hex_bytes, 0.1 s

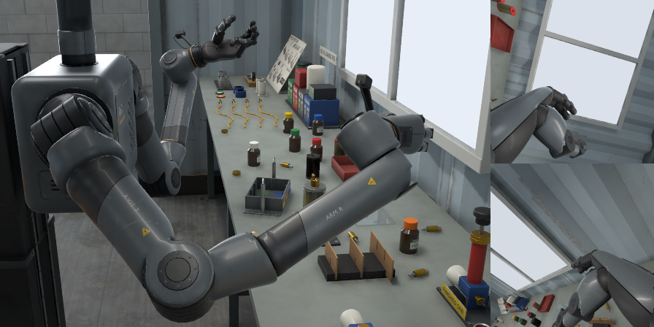R 261 289 1050, -13 22 97, 99 7 12, 96, tips 17 -13 122, 29 106 123, 6 107 125, -18 107 121. L -8 165 1615, 53 -74 -42, -83 -35 -43, 48, tips 17 -13 124, 26 -78 125, 6 -78 125, -13 -40 67. Base. Camera 692, 0 33 94, 100 0 0

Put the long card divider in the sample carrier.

8008008008008008000008008008008008008008008008008008008008137A18E770E9216887DF8007EF7F97FD8247FA80081E7FA7FE8027F2800800800
